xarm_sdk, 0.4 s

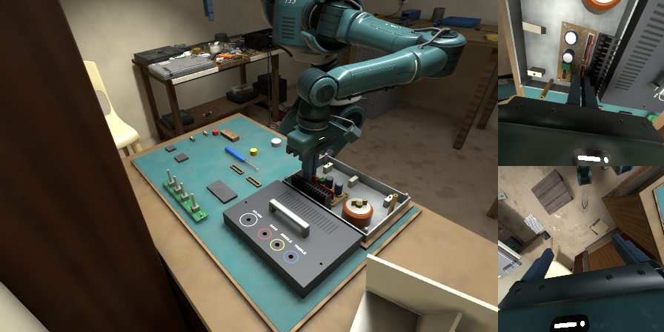R 357 -215 307, 0 0 -100, 0 100 0, 110. L 260 566 61, 1 0 -100, 91 41 1, 5. Base. Camera 501 1058 477, -16 -80 -58, -97 24 -6
right.set_servo_cartesian([356.9, -214.8, 307.1, 180.0, 0.0, -180.0])
right.set_gripper_position(850)
left.set_servo_cartesian([260.3, 566.3, 61.2, 179.7, 0.1, 114.5])
left.set_gripper_position(36)
base.move(0.0, 0.0, 0.0)

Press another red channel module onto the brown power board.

left.set_servo_cartesian([260.3, 566.8, 53.3, 180.1, -0.2, 114.0])
left.set_gripper_position(3)
base.move(0.1, 0.0, 0.0)
